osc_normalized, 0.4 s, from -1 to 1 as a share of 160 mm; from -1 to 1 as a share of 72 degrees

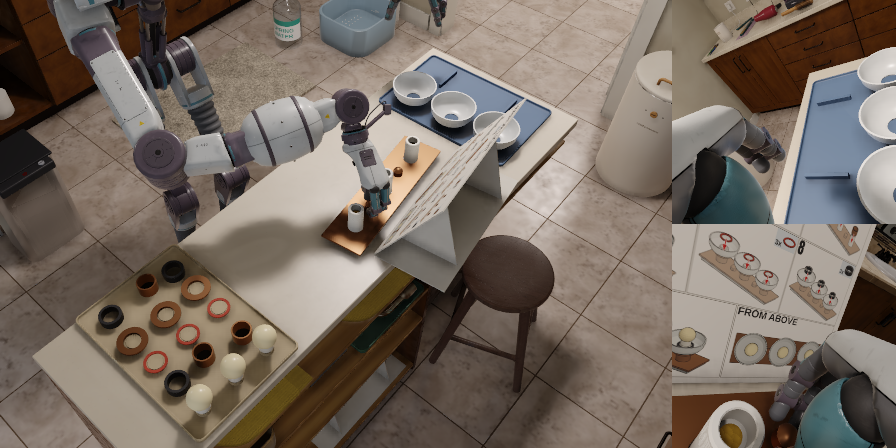R 759 160 44, 0 0 -100, 96 -29 0, 25, tips 21 35 154, 34 80 154, 9 81 155. L 382 613 193, 0 0 -100, -70 -71 0, 119, tips 22 14 152, 34 -130 153, 9 -130 155. Camera 1557 -552 1267, -50 38 -78, 60 80 0

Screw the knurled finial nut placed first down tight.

[-0.009, -0.008, -0.001, 0.007, 0.004, 0.591, 0.58, 0.000, 0.000, 0.000, 0.000, 0.000, 0.000, 0.000, 0.000, 0.000, 0.001, -0.001, 0.000, 0.000, 0.000, 0.000, -1.00, 0.000, 0.000, 0.000, 0.000, 0.000, 0.000, 0.000, 0.000, 0.000]
